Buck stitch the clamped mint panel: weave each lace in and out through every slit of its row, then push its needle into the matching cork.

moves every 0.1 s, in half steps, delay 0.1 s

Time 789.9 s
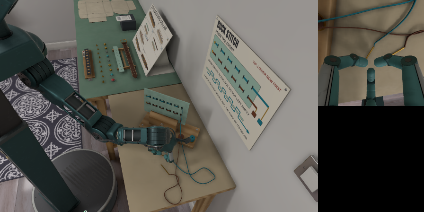C548 R517715371500600500447501415016t500484636i514508636m485508636e453686382

R510528501
R508524501
R506520499
R504518498
R506512497
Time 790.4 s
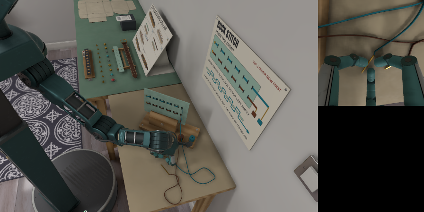C548 R519722371500600501447500415016t500484636i514508636m485508636e454686383

R511504493
R511502493
R507506495
hold
Rm501500501
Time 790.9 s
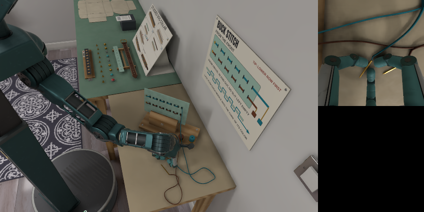C548 R521723369500600500447500415016t500484636i513508636m485508636e455684382

hold
Ri501501501
Rt500502501i498499501m502499501
Rt500504500i496498500m504498500
Rt500505500m504498500
Rt500504500i496498500m504498500
Rt500504500i496498500m504498500
Rt500499501i496498501m504498501
